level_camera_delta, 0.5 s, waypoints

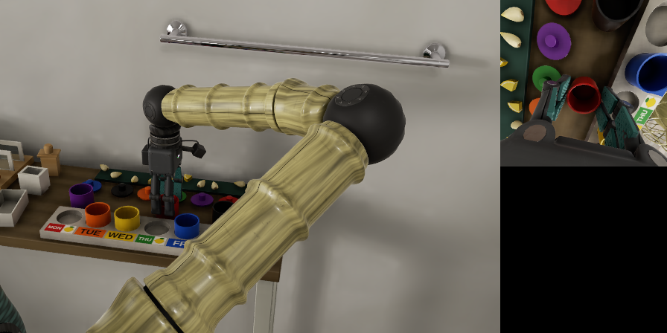R -156 672 1028, 0 100 1, -14 1 -99, 56. Camera 714, 2 49 87, 100 -5 0

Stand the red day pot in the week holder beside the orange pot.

R498483500499500500493
